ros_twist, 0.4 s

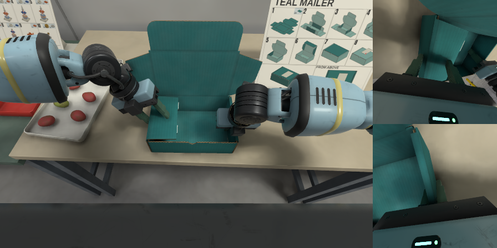R 491 -141 798, 31 0 -95, -2 -100 0, 9. L 489 90 860, -1 -43 -90, -1 -90 43, 57. Base. Camera 183 0 1295, 54 0 -84, 0 -100 0

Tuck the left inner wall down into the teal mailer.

right_twist: {linear: {x: 0.000, y: 0.000, z: 0.000}, angular: {x: 0.00, y: 0.00, z: 0.00}}
right_gripper: {position: 0.007}
left_twist: {linear: {x: 0.006, y: -0.001, z: -0.025}, angular: {x: 0.53, y: -0.01, z: 0.00}}
left_gripper: {position: 0.057}
cmd_vel: {linear: {x: 0.000, y: 0.000}, angular: {z: 0.000}}
